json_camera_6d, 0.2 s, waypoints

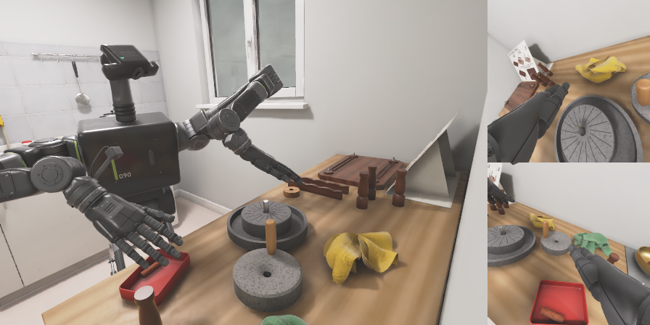R -206 171 547, 29 75 59, 83 11 -54, 30, tips 55 104 75, 26 143 97, 4 154 101, -18 145 97, -40 122 85. L 62 81 712, 6 96 29, -100 7 -3, 30, tips 56 -103 75, 27 -144 97, 4 -153 102, -18 -143 99, -40 -122 86. Base. Camera 416, -7 -96 -29
{"right": {"position": [-0.206, 0.171, 0.547], "rotation": [0.476, -0.648, 0.594, 0.831, 0.113, -0.544], "gripper": 0.030, "thumb": [0.055, 0.104, 0.075], "index": [0.026, 0.143, 0.097], "middle": [0.004, 0.154, 0.101], "ring": [-0.018, 0.145, 0.097], "little": [-0.040, 0.122, 0.085]}, "left": {"position": [0.062, 0.081, 0.712], "rotation": [0.053, 0.284, -0.957, -0.997, 0.072, -0.034], "gripper": 0.030, "thumb": [0.056, -0.103, 0.075], "index": [0.027, -0.144, 0.097], "middle": [0.004, -0.153, 0.102], "ring": [-0.018, -0.143, 0.099], "little": [-0.040, -0.122, 0.086]}, "base": [0.000, 0.000, 0.000]}

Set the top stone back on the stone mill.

{"right": {"position": [-0.200, 0.160, 0.541], "rotation": [0.527, -0.681, 0.509, 0.794, 0.181, -0.580], "gripper": 0.030, "thumb": [0.056, 0.103, 0.075], "index": [0.026, 0.143, 0.097], "middle": [0.004, 0.156, 0.100], "ring": [-0.018, 0.145, 0.097], "little": [-0.040, 0.123, 0.084]}, "left": {"position": [0.063, 0.073, 0.703], "rotation": [0.061, 0.267, -0.962, -0.998, 0.011, -0.061], "gripper": 0.030, "thumb": [0.056, -0.104, 0.074], "index": [0.027, -0.144, 0.097], "middle": [0.004, -0.153, 0.102], "ring": [-0.018, -0.145, 0.097], "little": [-0.040, -0.122, 0.085]}, "base": [0.000, 0.000, 0.000]}
